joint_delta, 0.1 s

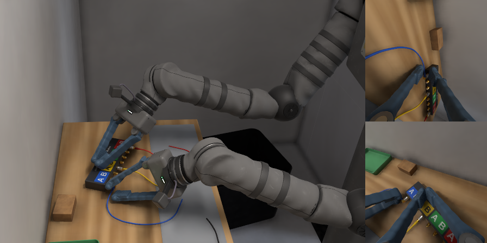R joints 27 -11 -5 81 41 -78 168, 694 -1 42, 58 49 -65, 65 -76 1, 0. L joints 8 -8 -10 99 162 59 57, 648 76 26, 82 -20 -53, 45 -32 83, 14. Camera 551 819 721, -5 -83 -56, -100 2 6

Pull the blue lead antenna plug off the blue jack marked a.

R499503498472494520487500 L513497502479500492501500
